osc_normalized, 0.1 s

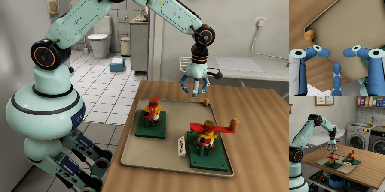R 558 30 84, -1 0 -100, -89 -45 1, 33, tips 0 -25 132, 22 12 132, -21 12 132. Base. Camera 437 -734 479, -10 87 -48, 99 13 2

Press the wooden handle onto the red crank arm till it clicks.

[0.115, 0.082, -0.033, -0.001, 0.000, 0.022, 0.54, 0.000, 0.000, 0.000, 0.000, 0.000, 0.000, 0.000, 0.000, 0.000, 0.000, 0.000, 0.000]
